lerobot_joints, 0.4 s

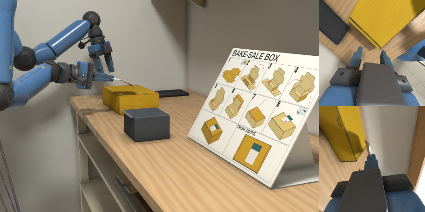R joints -37 -19 120 -70 -55 -21, 482 -124 1003, 96 -24 -17, 16 -4 99, 0. L joints -11 29 95 6 -111 -63, 607 88 1000, 20 -14 -97, -96 -24 -16, 54. Torso joints 705. Base. Camera -344 -1370 1196, 64 74 -20, 76 -65 -1
{"right_j1.pos": -37.5, "right_j2.pos": -18.8, "right_j3.pos": 120.2, "right_j4.pos": -69.6, "right_j5.pos": -55.2, "right_j6.pos": -21.1, "right_grip.pos": 0, "left_j1.pos": -11.4, "left_j2.pos": 28.9, "left_j3.pos": 95.2, "left_j4.pos": 5.8, "left_j5.pos": -111.1, "left_j6.pos": -62.7, "left_grip.pos": 57, "t1.pos": 705.4, "forward.pos": 0.0, "left.pos": 0.0, "turn_left.pos": 0.0}

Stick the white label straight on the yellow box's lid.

{"right_j1.pos": -38.4, "right_j2.pos": -3.8, "right_j3.pos": 105.4, "right_j4.pos": -70.5, "right_j5.pos": -58.7, "right_j6.pos": -20.4, "right_grip.pos": 0, "left_j1.pos": -10.3, "left_j2.pos": 32.3, "left_j3.pos": 89.4, "left_j4.pos": 11.9, "left_j5.pos": -108.3, "left_j6.pos": -45.6, "left_grip.pos": 15, "t1.pos": 705.4, "forward.pos": -0.1, "left.pos": 0.1, "turn_left.pos": 0.0}
